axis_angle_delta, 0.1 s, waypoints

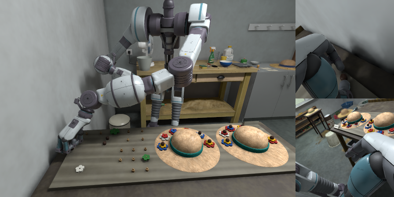R 222 -174 202, -69 37 -62, 51 86 -5, 119, tips 21 -14 152, 30 130 154, 6 130 155. L 769 -282 22, 2 -14 -99, -99 11 -3, 13, tips 24 -35 133, 26 -82 135, 9 -55 92. Base. Camera 1189 247 541, -86 -30 -41, -32 95 -1

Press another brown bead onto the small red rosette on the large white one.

right position: 0.1 -0.1 0.0; thumb: 0.0 0.0 0.0
left position: 0.0 0.1 -0.6; rotation: 0.04 -0.93 0.37 0.2; gripper: 1.3; thumb: 0.0 0.1 0.0; index: 0.0 -0.1 0.0; middle: 0.0 0.0 -0.1
base: 0.1 0.0 0.0
